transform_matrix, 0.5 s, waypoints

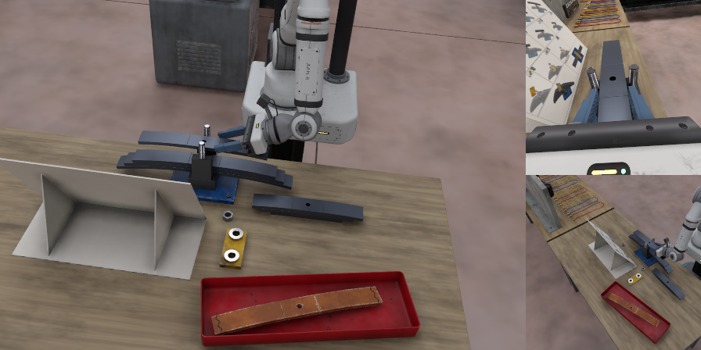R 414 -149 147, -1 -92 -39, -100 2 0, 45. Base. Camera 1531 17 1059, -74 -4 -67, -10 99 6
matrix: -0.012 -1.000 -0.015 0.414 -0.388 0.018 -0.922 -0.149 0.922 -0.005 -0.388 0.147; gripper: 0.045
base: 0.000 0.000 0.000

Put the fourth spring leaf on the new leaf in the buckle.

matrix: -0.012 -1.000 -0.015 0.413 -0.368 0.019 -0.930 -0.148 0.930 -0.005 -0.368 0.131; gripper: 0.035
